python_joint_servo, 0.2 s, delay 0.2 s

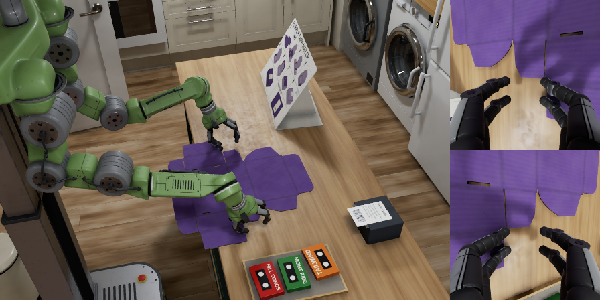R joints 11 -16 83 16 40 -77 3, 588 -203 901, 36 21 -91, 93 1 38, 49, tips 18 -33 147, 18 33 146, -18 32 146, -18 -33 147. L joints 6 -6 41 68 43 -99 23, 584 208 901, 37 -20 -91, -93 0 -37, 50, tips 18 33 147, 18 -33 147, -18 -33 147, -18 34 146. Torso joints 800. Base. Camera 366 -1218 2112, 11 75 -66, 98 -19 -5
right.servo_j([0.185, -0.277, 1.456, 0.276, 0.701, -1.342, 0.052])
right.gripper.move(0.049)
right.move_thumb(0.018, -0.033, 0.147)
right.move_index(0.018, 0.033, 0.146)
right.move_middle(-0.018, 0.032, 0.146)
right.move_ring(-0.018, -0.033, 0.147)
left.servo_j([0.098, -0.108, 0.707, 1.192, 0.750, -1.719, 0.399])
left.gripper.move(0.050)
left.move_thumb(0.018, 0.033, 0.147)
left.move_index(0.018, -0.033, 0.147)
left.move_middle(-0.018, -0.033, 0.147)
left.move_ring(-0.018, 0.034, 0.146)
torso.move(0.800)
base.move(0.000, 0.000, 0.000)

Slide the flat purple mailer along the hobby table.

right.servo_j([0.165, -0.241, 1.433, 0.337, 0.884, -1.578, 0.199])
right.gripper.move(0.016)
right.move_thumb(0.018, -0.015, 0.142)
right.move_index(0.018, 0.009, 0.139)
right.move_middle(-0.018, 0.008, 0.139)
right.move_ring(-0.018, -0.007, 0.139)
left.servo_j([0.009, -0.231, 0.787, 1.315, 0.767, -1.747, 0.501])
left.move_index(0.018, -0.032, 0.146)
left.move_middle(-0.018, -0.032, 0.146)
left.move_ring(-0.018, 0.034, 0.147)
